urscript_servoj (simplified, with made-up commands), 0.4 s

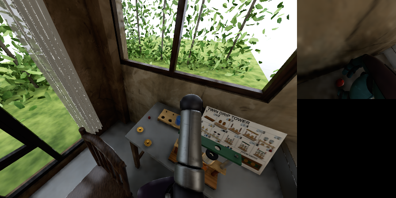R joints 21 60 -18 63 -25 44 81, 589 -413 835, 0 0 -100, -4 -100 0, 34, tips 15 22 124, 24 71 125, 6 72 125, -10 40 66, -22 39 59. Torso joints 630. Base. Camera 28 140 1528, 78 -11 -62, -14 -99 0
servoj([0.3600, 1.0478, -0.3173, 1.0995, -0.4409, 0.7712, 1.4155])
rq_move(164)
set_thumb([0.015, 0.022, 0.124])
set_index([0.024, 0.071, 0.125])
set_middle([0.006, 0.072, 0.125])
set_ring([-0.010, 0.040, 0.066])
set_little([-0.022, 0.039, 0.059])
set_torso([0.630])
set_base([0.000, 0.000, 0.0000])

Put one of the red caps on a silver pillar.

servoj([0.3905, 1.1222, -0.3330, 1.1060, -0.4420, 0.6824, 1.4331])
set_thumb([0.015, 0.021, 0.124])
set_middle([0.006, 0.071, 0.125])
set_little([-0.021, 0.038, 0.059])
